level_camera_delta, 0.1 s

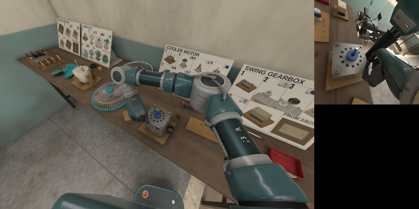R -59 446 287, 12 99 2, 40 -3 -92, 0, tips 18 36 106, 19 57 108, 7 45 63, -10 41 57, -22 41 51. Base. Camera 558, 0 76 65, 100 0 0

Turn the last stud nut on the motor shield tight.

R500500501501512500500t501512494i503486492m500500500r500500500l500501499 B500500500
